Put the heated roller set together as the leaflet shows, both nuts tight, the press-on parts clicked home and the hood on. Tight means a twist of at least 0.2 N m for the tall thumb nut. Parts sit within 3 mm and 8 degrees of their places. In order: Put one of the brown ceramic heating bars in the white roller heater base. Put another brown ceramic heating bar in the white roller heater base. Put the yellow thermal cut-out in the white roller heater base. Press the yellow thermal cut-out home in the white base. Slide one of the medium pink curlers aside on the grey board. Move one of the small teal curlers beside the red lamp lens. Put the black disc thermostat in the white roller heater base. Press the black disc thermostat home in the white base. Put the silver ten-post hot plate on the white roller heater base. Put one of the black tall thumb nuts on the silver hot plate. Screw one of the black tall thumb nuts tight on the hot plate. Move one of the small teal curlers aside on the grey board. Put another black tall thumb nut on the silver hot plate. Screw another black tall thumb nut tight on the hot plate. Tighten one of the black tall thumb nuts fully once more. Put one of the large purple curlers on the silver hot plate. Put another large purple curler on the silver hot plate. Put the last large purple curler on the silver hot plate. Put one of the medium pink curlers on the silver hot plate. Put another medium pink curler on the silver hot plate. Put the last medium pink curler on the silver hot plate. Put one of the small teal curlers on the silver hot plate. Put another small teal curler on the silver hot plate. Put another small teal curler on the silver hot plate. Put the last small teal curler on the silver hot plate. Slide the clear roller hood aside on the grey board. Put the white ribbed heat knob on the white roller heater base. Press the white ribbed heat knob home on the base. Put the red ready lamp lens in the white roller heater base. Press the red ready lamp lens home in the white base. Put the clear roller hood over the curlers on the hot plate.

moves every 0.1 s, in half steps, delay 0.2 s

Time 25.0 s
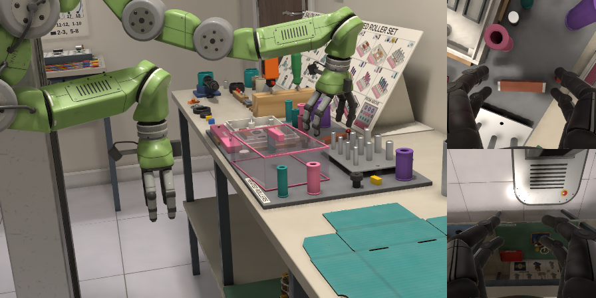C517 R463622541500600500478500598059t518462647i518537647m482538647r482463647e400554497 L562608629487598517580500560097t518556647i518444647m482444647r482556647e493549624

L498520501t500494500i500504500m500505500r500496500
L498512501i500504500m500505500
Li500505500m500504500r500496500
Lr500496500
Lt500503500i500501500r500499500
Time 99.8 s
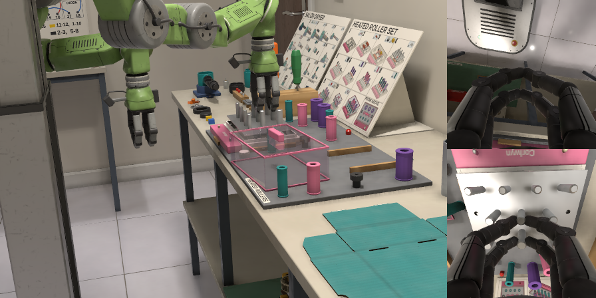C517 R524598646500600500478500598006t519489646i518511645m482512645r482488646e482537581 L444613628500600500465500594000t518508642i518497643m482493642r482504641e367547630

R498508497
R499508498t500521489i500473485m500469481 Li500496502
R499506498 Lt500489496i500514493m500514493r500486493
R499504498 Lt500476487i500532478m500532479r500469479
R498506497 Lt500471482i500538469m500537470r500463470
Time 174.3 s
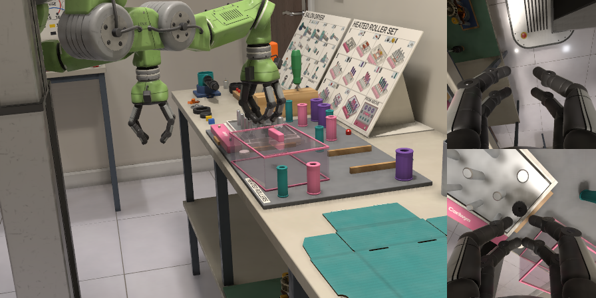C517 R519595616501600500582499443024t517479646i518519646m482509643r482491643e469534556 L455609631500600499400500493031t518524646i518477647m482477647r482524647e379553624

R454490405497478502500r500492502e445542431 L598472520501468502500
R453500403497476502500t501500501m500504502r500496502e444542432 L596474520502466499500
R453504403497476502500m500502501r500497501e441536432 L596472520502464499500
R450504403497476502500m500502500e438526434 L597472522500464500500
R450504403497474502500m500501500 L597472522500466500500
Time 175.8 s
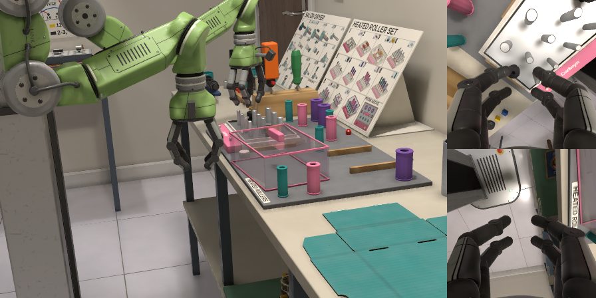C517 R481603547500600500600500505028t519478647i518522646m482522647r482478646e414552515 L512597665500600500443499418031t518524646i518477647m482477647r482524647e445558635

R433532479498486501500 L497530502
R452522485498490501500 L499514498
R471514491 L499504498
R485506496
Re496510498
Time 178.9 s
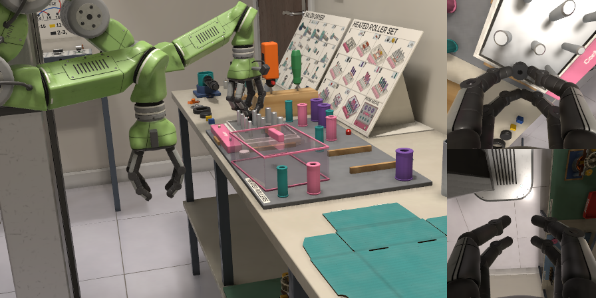C517 R463613541500600500598500519029t519478647i518522646m482522647r482478646e400544497 L511605669499600500423500436018t520514646i518480646m482495642r482505642e445561636

L505498504500532500500i501539478r500474483
L504498502500522500500
L503498500
hold
hold
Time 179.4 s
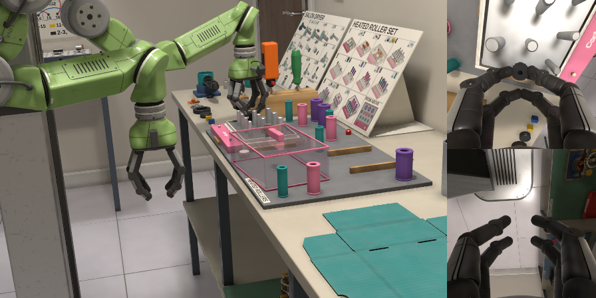C517 R463613541500600500598500519029t519478647i518522646m482522647r482478646e400544497 L512605669500600500412499453018t520514646i518480646m482495642r482505642e445560637

L504498502502516499500t498471484i501539478
L505498504502530499500i501539478
L507498503500536500500i502539478
L507498503500534500500i502539478
L504498502500522500500i502539478
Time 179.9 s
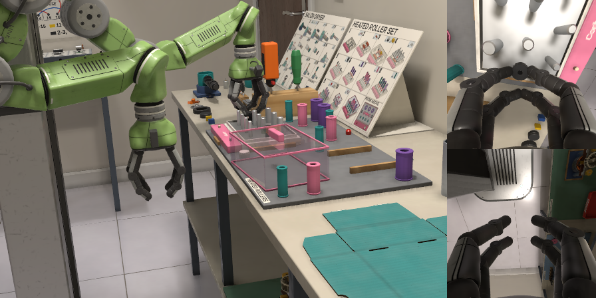C517 R463613541500600500598500519029t519478647i518522646m482522647r482478646e400544497 L513605670500600500405500469018t520514646i518480646m482495642r482505642e446560637

R498500501 Li502538479
Li502537479
L500498507t499472485i502537480m500525484
L500500503500500500500i502537480r500475484
Li502536480
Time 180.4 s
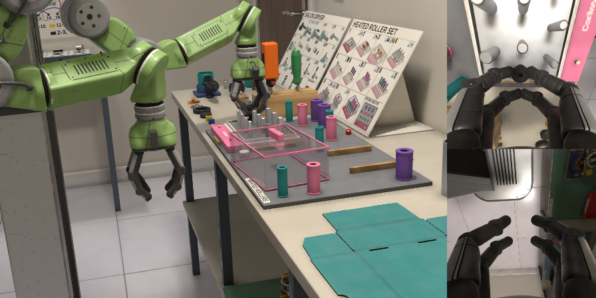C517 R463613541500600500598500519029t519478647i518522646m482522647r482478646e400544496 L514605669499600500402499478016t519514646i518482646m482495642r482505642e446559637

Li502537480
Lt499473485i502537480
Lt499476488i502532484m500522487r500478487
Lt500490496i501514495m500510495r500490495
Lt500501500i500500501m500499500r500501500
L498500504i500499500m500498500r500502500
Lt500501500i500499500m500497500r500502500
Lt500501500i500498500r500502500
Lt500504499i500496499m500495500r500505500
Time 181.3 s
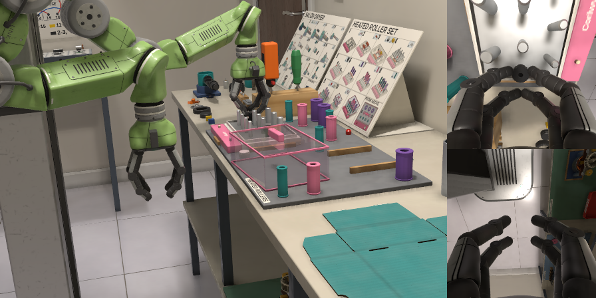C517 R463613541500600500598500519029t519478647i518522646m482522647r482478646e400544496 L514605669500600500402500478021t519516647i518479646m482492642r482507643e446559637

Lt499506499i500494499m500490502r500511502
Lt499505500i500495500m500489503r500512503
Li500499501m500491503r500509503
Li500502501r500505502
L500498503i500504500m500497501r500503501
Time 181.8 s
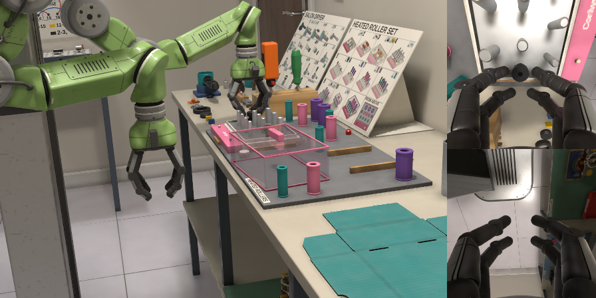C517 R463613541500600500598500519029t519478647i518522646m482522647r482478646e400544496 L513606669499600500402499478033t518523646i518473646m482481645r482519645e446559637

L499498506i500503500m500498501
L499498506
hold
hold
Lt500499500i500501500m500501500r500499500
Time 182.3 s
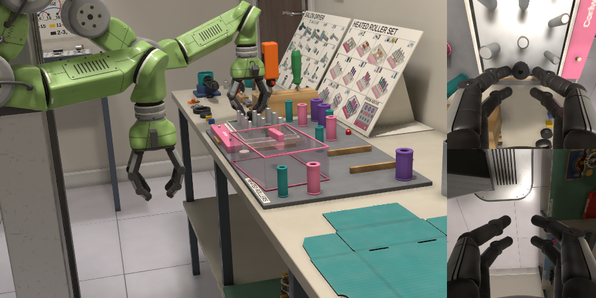C517 R463613541500600500598500519029t519478647i518522646m482522647r482478646e400544496 L513605670499600500402499478030t518523646i518477646m482478646r482522646e446559637

Lt500493500i500507500m500507500r500494500
Lt500492500i500508500r500493500
Lt500494498i500510497m500510497r500491497
Lt500485492i500526487m500524488r500477488
Lt500473484i500541474m500536476r500464477
Lt500471483i500544471m500532477r500468478
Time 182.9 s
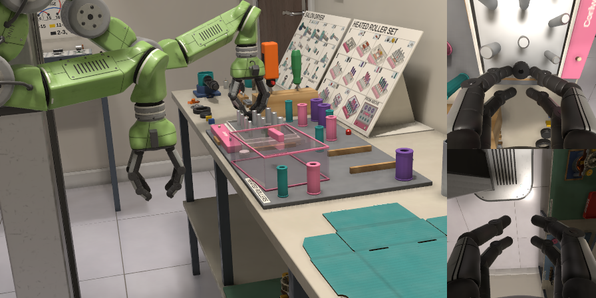C517 R463613541500600500598500519029t519478647i518522646m482522647r482478646e400544496 L514605670499600500402499478021t518517646i518481646m482492643r482509642e446559637

L502498499500512497500t500469483i500545471m500530480r500470481
L503498498500526497500
L505498496500534500500i500544472
L505498496498534501500
L503498498500524500500
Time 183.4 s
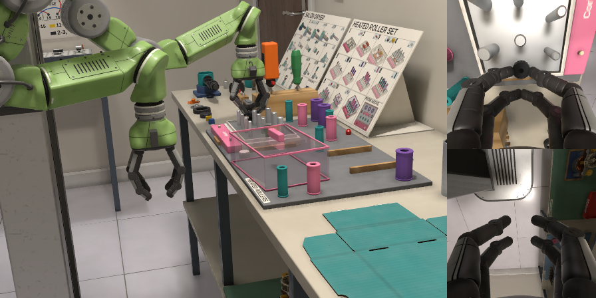C517 R463613541500600500598500519029t519478647i518522646m482522647r482478646e400544496 L514606671500600500400500493018t519516645i518482645m482495641r482505641e447559637

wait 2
Lt499474486i500539477m500526482r500474483
Lt500489495i500518493m500512494r500488494
Lt500501500i500500501m500500501r500500501
Lt500501500i500499500m500499500r500501500
Lt500501500i500499500m500499500r500501500
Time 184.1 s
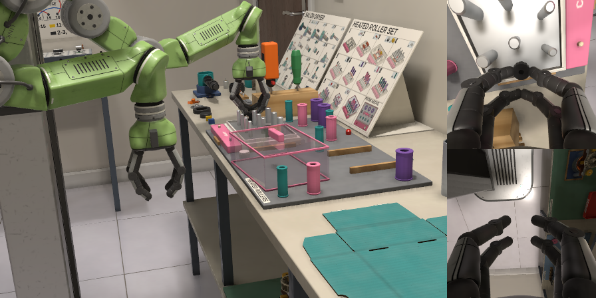C517 R463613541500600500598500519029t519478647i518522646m482522647r482478646e400544496 L515605670500600500400500504020t519517645i518481646m482494642r482506642e447559637

Lt500501499i500498499m500499499r500501499
Lt500502499m500499499r500501499
Lt500501500
Lm500497501r500503501
Lt500500501i500500501m500490503r500510503
Lt499501501i500499501m500489504r500511504
Lt499502501m500490503r500510503
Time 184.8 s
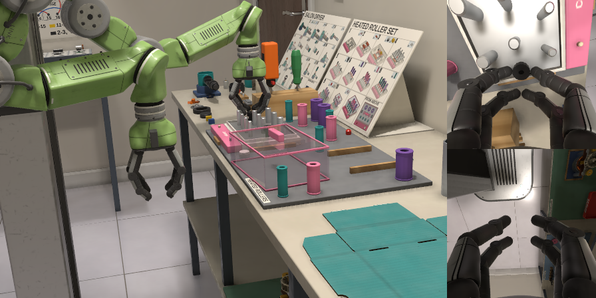C517 R463613541500600500598500519029t519478647i518522646m482522647r482478646e400544496 L515605670500600500400500504026t519520645i518479646m482491642r482509642e447559637

Lm500494502r500506502
L500498500t500501501m500496501r500504501
L500486500
L503470500t500502500i500498500m500497500r500504500
L523454498t500506500i500494500m500493500r500507501
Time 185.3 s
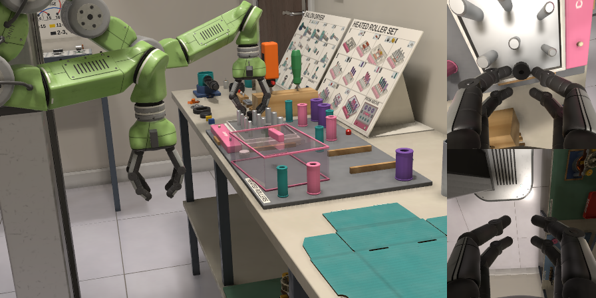C517 R463613541500600500598500519029t519478647i518522646m482522647r482478646e400544496 L515605670500600500400500504028t518522646i518478646m482479646r482521646e447558637

L552446497i500494500
L578458496
L597476494
L604488494500502500500
L606490493
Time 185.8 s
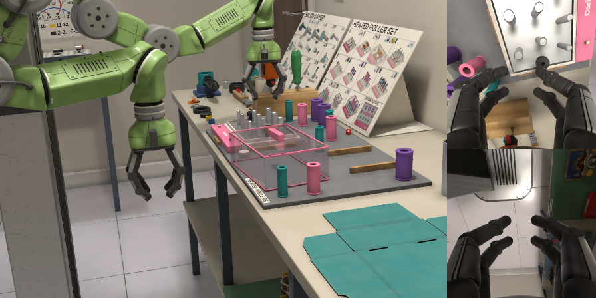C517 R463613541501600500598500519029t519478647i518522646m482522647r482478646e400544496 L531594669499600500400499504040t518528647i518472646m482472646r482528647e462551642

L603492492
L601492494
L589498493499500496500
L571504496
L544514496
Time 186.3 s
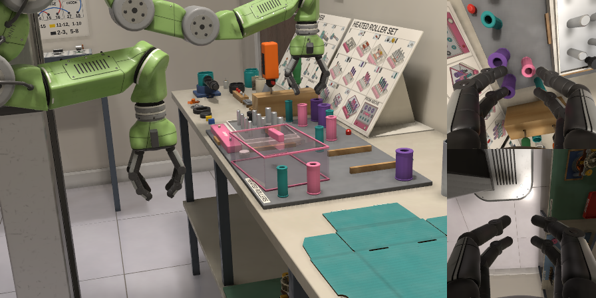C517 R463613541500600500598500519029t519478647i518522646m482522647r482478646e400544496 L557592668498600500400498505041t518528647i518472646m482472646r482528647e483543645

L516520498
L501516502
L498506501
hold
hold
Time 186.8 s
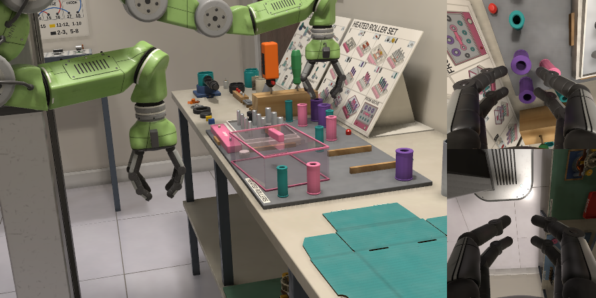C517 R463613541500600500598500519029t519478647i518522646m482522647r482478646e400544496 L565596667500600500400500505041t518528647i518472646m482472646r482528647e491538646

L499510498
L499520496
L498526497
L499524498t500497500i500503500m500502500r500497500
L498520501t500495500i500505500m500504500r500495500
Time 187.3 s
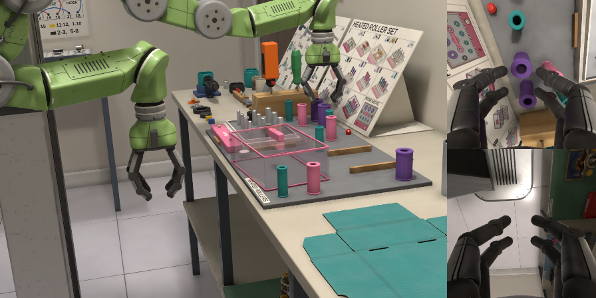C517 R463613541500600500598500519029t519478647i518522646m482522647r482478646e400544496 L565600667500600500400500505041t518528647i518472646m482472646r482528647e491539646

L498510501t500495500m500504500r500495500
L497504500i500504500m500504500r500496500
Lt500496499i500505499m500504499r500495498
Lt500488496i500516495m500515495r500484494
Lt500482493i500525490m500523491r500476490
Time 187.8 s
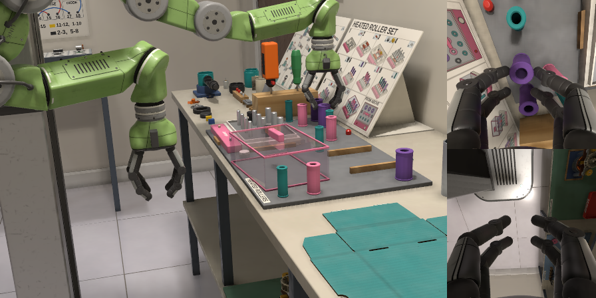C517 R463613541500600500598500519029t519478647i518522646m482522647r482478646e400544496 L565603667500600500400500505032t518524647i518476647m482476646r482523647e491540646

Lt500485495i500522492m500516494r500483494
L497484500i500520494m500506499r500494499
L494468495t500489497i500515495m500497502r500503502
L477454475t500492498i500511497m500494503r500506503
L457448457t500494499i500509498m500492503r500508503
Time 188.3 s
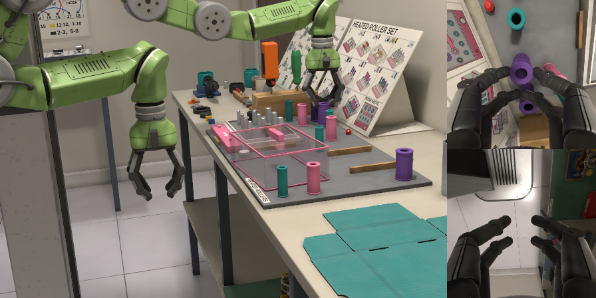C517 R463613541500600500598500519029t519478647i518522646m482522647r482478646e400544496 L565601667500600500400500505029t518522646i518477646m482492641r482505641e490540646

Re500502500 L437454450t500495499i500507499m500492503r500508503e449516473
L422462453t500496499i500505499m500493502r500507502
L413466471t500497499i500505499m500495501r500506502
L408468492i500504499m500496501
L411468517t500498499m500497501r500503501
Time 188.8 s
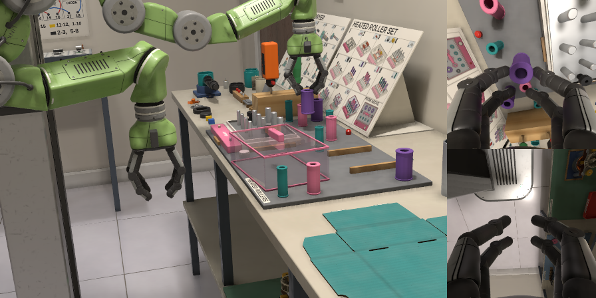C517 R463613541500600500598500519029t519478647i518522646m482522647r482478646e400544496 L547588656502600500400502505031t518523647i518476647m482481645r482516645e474546639

L418472537i500503499
L433484543i500504499
L450498541t500495499i500506498m500502499r500498499
L471510525t500493499i500509498m500505499r500496499
L488516511t500493498i500510497m500505498r500495498
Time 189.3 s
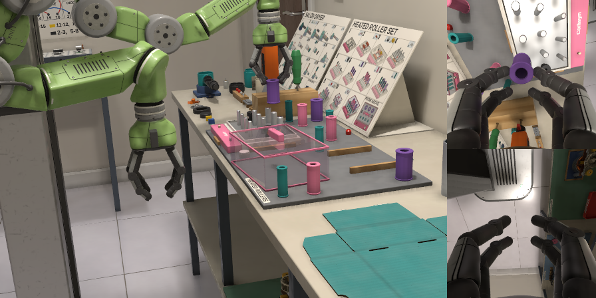C517 R463613541500600500598500519029t519478647i518522646m482522647r482478646e400544497 L528583664501600500400501505031t518523647i518476647m482479646r482519646e459546639

L497514502t500494498i500509498m500503499r500497499
L500504500t500496498i500507498m500499500r500501500
Lt500497499i500506499m500497501r500503501
Li500505499m500496501r500504501
L497500500t500496499i500506498m500499500r500501500
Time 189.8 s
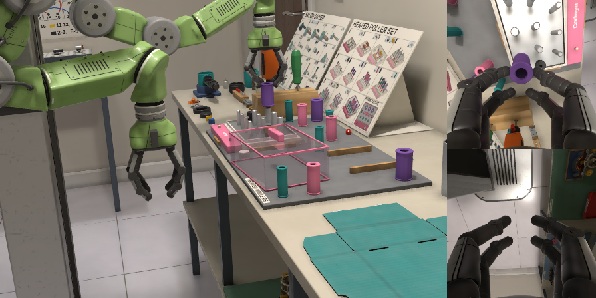C517 R463613541500600500598500519029t519478647i518522646m482522647r482478646e400544496 L526585665500600500400500505031t518523646i518476647m482483645r482515645e458547640

L497506500t500495499i500507498r500499500
L498512501t500494499i500508498m500503500r500497500
L500524500t500493498i500509497m500503499r500496499e497506500
L500534500i500508498r500498500e493510497
L499538498500500500500t500495498i500507498m500499500r500501500
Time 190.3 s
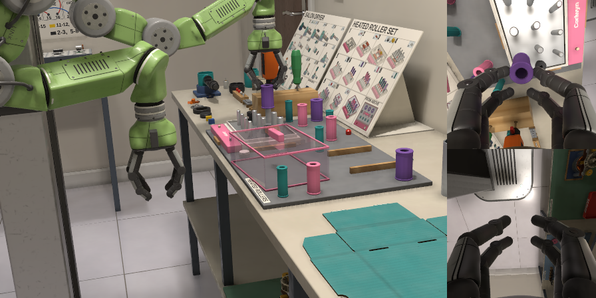C517 R463613541500600500598500519029t519478647i518522646m482522647r482478646e400544496 L526588665500600500400500505030t518523647i518476647m482482645r482515645e457548639

L497538500t500497499i500505499m500497501r500503501
L497528500i500504499m500496501r500504501
L497516500t500498500i500503500m500498501r500502501
L499506498t500499500i500501500m500501500r500499500
Lt500501500i500500499m500502499r500498499
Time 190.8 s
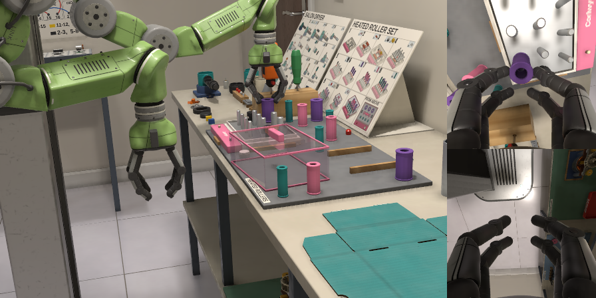C517 R463613541500600500598500519029t519478647i518522646m482522647r482478646e400544496 L526597665500600500400500505031t518523647i518476647m482480645r482517646e456552639

L498498501i500499499m500501499r500499499
Lt500502500i500498500m500499500r500501500
Lt500502500i500498500m500497500r500503500
Lt500504499i500496500m500495500r500505500
Lt500502500
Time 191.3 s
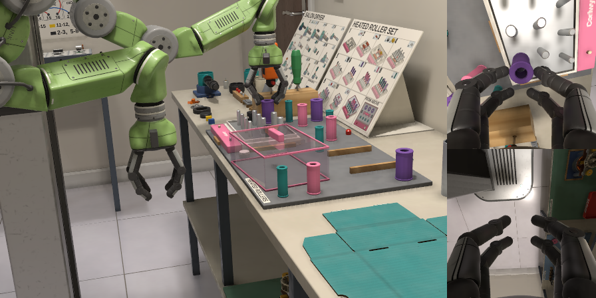C517 R463613541500600500598500519029t519478647i518522646m482522647r482478646e400545496 L526597665500600500400500505036t518525647i518474647m482480645r482517645e456553639

Li500499500m500495501r500507501
Lt500502500i500499500m500494501r500508501
Lm500495501r500507501
L500496500m500496501r500505501
L500484500
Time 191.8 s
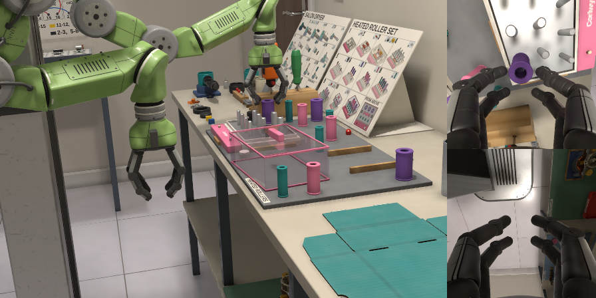C517 R463613541500600500598500519029t519478647i518522646m482522647r482478646e400544496 L526597665500600500400500505042t518529647i518471646m482473646r482527646e456553639

L507470503t500499500i500501500m500500501r500499500
L534466520r500500501
L563470536r500499500
L583484546r500501500
L592500552
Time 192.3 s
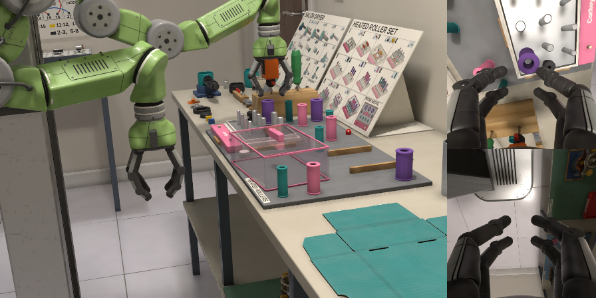C517 R463613541501600500598500519029t519478647i518522646m482522647r482478646e400544496 L531591668500600500400500505041t518529646i518471646m482471647r482528647e460549641

L595506553
L589506549
L575508542
L558514532
L533518518
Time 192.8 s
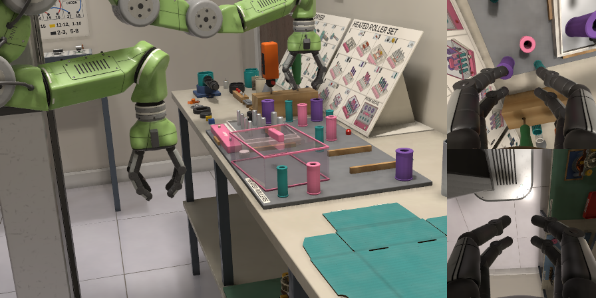C517 R463613541500600500598500519029t519478647i518522646m482522647r482478646e400544496 L556592682498600499400498505041t518528646i518472646m482472647r482529647e484539652

L512520506
L501516502
hold
hold
hold
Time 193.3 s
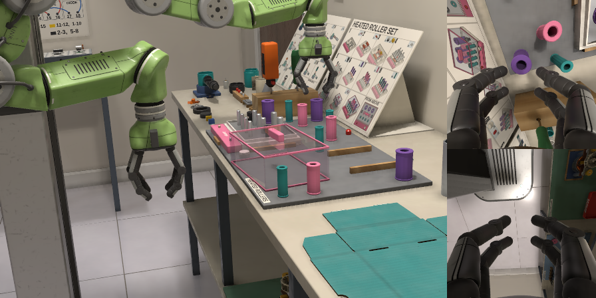C517 R463613541500600500598500519029t519478647i518522646m482522647r482478646e400544496 L562596685500600500400500505041t518528646i518472646m482472647r482529647e491534655

hold
hold
hold
L499496498
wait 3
L498508497
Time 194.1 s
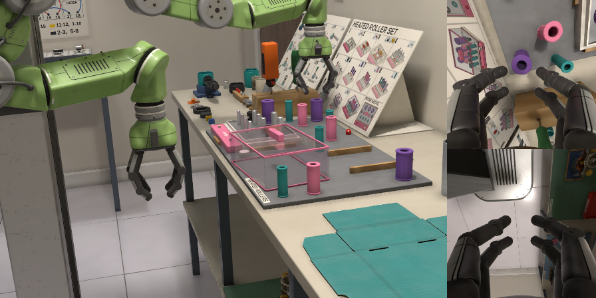C517 R463613541500600500598500519029t519478647i518522646m482522647r482478646e400544496 L562596685500600500400500505041t518528646i518472646m482472647r482529647e491534655

L498520494
L499526496
L499526498t500497500i500502500m500503500r500497500
L497518500t500495500i500505500m500506500r500495500
L497512500r500495500
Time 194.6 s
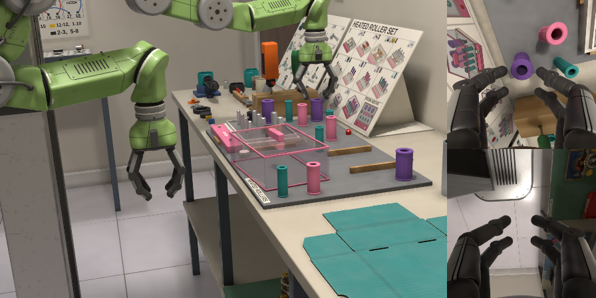C517 R463613541500600500598500519029t519478647i518522646m482522647r482478646e400544496 L563600684500600500400500505041t518528646i518472646m482472647r482529647e491535655

Lt500496500i500505500r500495500
Lt500494498i500509498m500509497r500491497
Lt500486495i500520493m500520492r500480493
Lt500482493i500525489m500524489r500477490
Lt500485495i500521492m500514495r500487495
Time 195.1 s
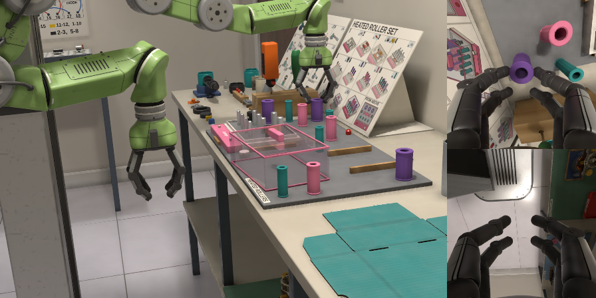C517 R463613541500600500598500519029t519478647i518522646m482522647r482478646e400544496 L562603684500600500400500505031t518523646i518476646m482482645r482519645e491535655

L497496500t500488497i500516495m500501501r500499501
L498482497t500491498i500512497m500496503r500504503
L499466491t500493498i500509498m500493503r500506503
L502454464t500494499i500507499m500492503r500508503
L499450434t500496499i500505499m500493503r500507502
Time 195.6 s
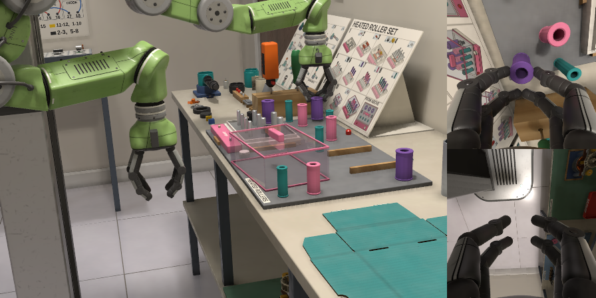C517 R463613541500600500598500519029t519478647i518522646m482522647r482478646e400544496 L562601684500600500400500505030t518523647i518477646m482493642r482509643e491536655

L493460411t500497499i500505499m500494502r500506501
L486470402i500504499r500505501
L473474401t500497499i500503499m500496501
Re500502500 L459474406t500498500r500503501e462514454
L444474415t500497499i500505499m500499500r500501500
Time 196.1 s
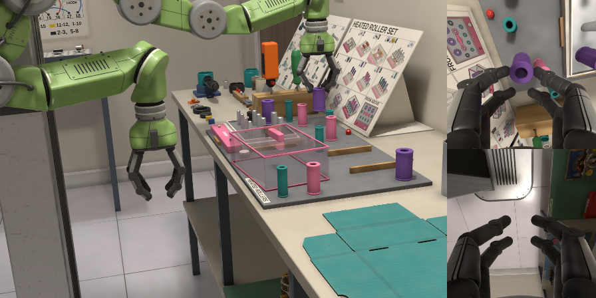C517 R463613541500600500598500519029t519478647i518522646m482522647r482478646e400544496 L560589661501600500400501505031t518523647i518476647m482483646r482519645e486540643

L432474423t500496499i500506499m500502500r500498500
L422476433
Re500502500 L418478444e429496473
L424488459r500500499
L436498472t500497499i500504499m500499500r500501500
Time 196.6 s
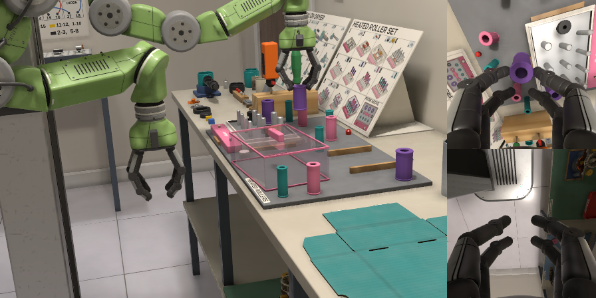C517 R463613541500600500598500519029t519478647i518522646m482522647r482478646e400545496 L544583643501600500400501505031t518523647i518476647m482483646r482518646e472544634

L462512485m500498500r500502500
L485520496t500498499i500503499m500497500r500502501
L496516501r500502501
Lt500497499i500505499m500500499r500500501
Lt500494499i500508498m500505499r500496499
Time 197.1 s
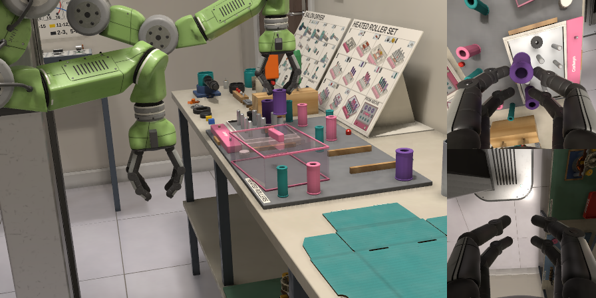C517 R463613541500600500598500519029t519478647i518522646m482522647r482478646e400545496 L532585637500600500400500505032t518524646i518476647m482481646r482520646e459546631

Lt500492498i500511497m500507498r500493498
L497500500
L498504501t500494499i500509498m500502500r500498500
L500512503t500496499i500507498m500498501r500502500
L500524503i500505499m500496501r500504501e497506500
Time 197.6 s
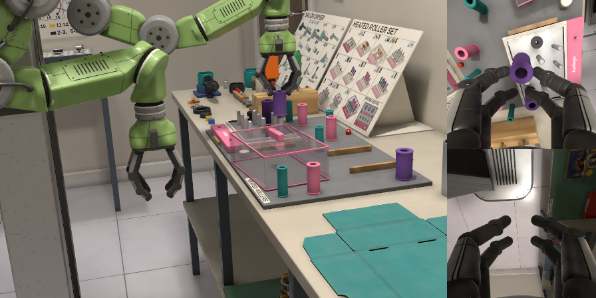C517 R463613541500600500598500519029t519478647i518522646m482522647r482478646e400545496 L532586637500600500400500505030t518523647i518476647m482487644r482514645e460546631

L500534503t500497499m500496501r500504501e493510500
L497540500i500504499m500496501r500504501
L497538500i500504499
L497526500t500498499i500503499
L497518500i500502499
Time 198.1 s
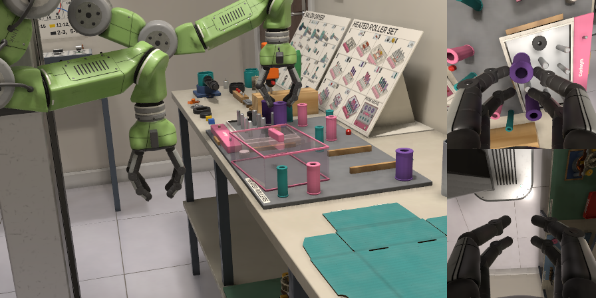C517 R463613541500600500598500519029t519478647i518522646m482522647r482478646e400545496 L533595638500600500400500505031t518523647i518476647m482482646r482519646e458550631

Lt500499500i500501500
L500498500t500501500i500499500
Lm500499500r500501500
Lt500502500i500498500m500498500r500502500
Lt500503500i500497500m500497500r500503500
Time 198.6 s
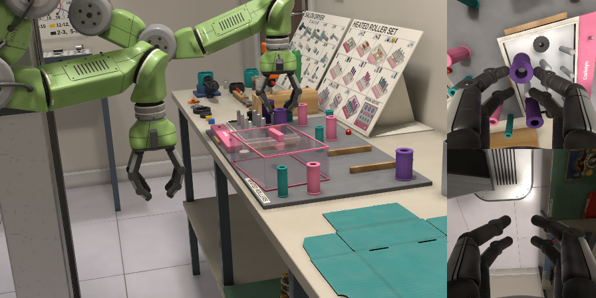C517 R463613541500600500598500519029t519478647i518522646m482522647r482478646e400545496 L532597638500600500400500505034t518524647i518475647m482482646r482520646e458551631

Lt500504500i500496500m500493500r500506500
Li500498500m500493501
R501498502t500498500i500503500m500503500r500497500 L498496501t500501500m500494501r500505501
R515490504t500494500i500506500m500506500r500494500 L497482500
R534482510497498500500i500506500 L489470498m500498500
